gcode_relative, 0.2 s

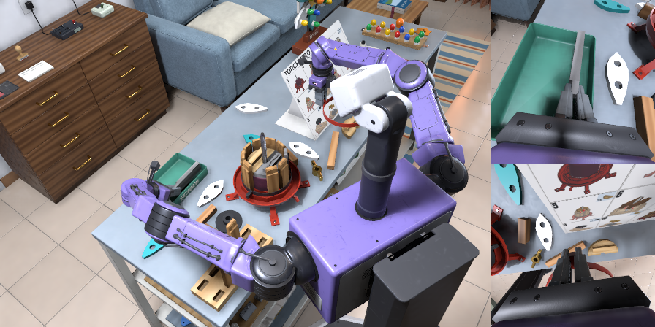R 641 -300 180, 0 0 -100, 43 -90 0, 11. L 679 293 33, 32 -64 -70, -90 -44 0, 10. Base. Camera -360 457 1206, 63 -27 -73, -49 -87 -10

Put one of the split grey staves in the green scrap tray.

T1 G91 G1 X0.0 Y0.0 Z0.0 A0.0 B0.0 C0.0 S0.0
T2 G91 G1 X-0.1 Y-0.7 Z-6.0 A0.0 B0.0 C0.0 S0.0
